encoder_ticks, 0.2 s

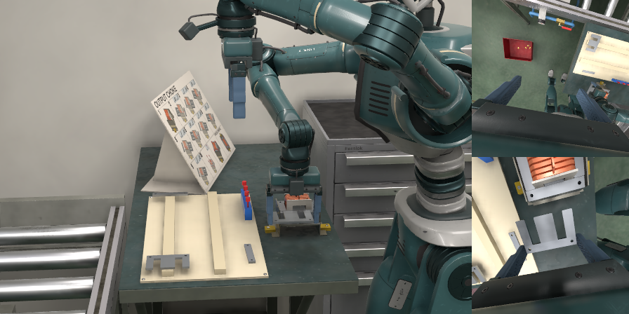R joints 83 27 -115 126 -112 75 14, 282 -91 79, 1 -7 -100, -100 0 -1, 96. L joints 135 46 -111 96 -59 100 -133, 430 234 442, 0 0 -100, 0 -100 0, 110. Torso joints 482. Base. Camera 515 1585 788, -6 -95 -31, -100 6 -1
2994,2358,739,3484,774,2906,2207,96,3583,2569,788,3138,1382,3184,536,110,482,0,0,2048

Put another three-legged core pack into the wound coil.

2983,2385,717,3535,736,2913,2239,86,3583,2569,788,3138,1381,3184,536,110,482,0,0,2048
